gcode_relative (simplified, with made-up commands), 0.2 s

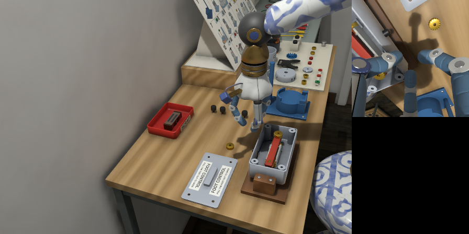R 394 60 100, 0 1 -100, 51 -86 -1, 25, tips 0 -20 147, 18 10 147, -18 10 146. Base. Camera 235 748 638, 39 -71 -59, -90 -42 -10

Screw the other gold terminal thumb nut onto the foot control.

G91 G1 X13.8 Y0.8 Z-4.7 A-0.3 B0.1 C19.9 S25.0
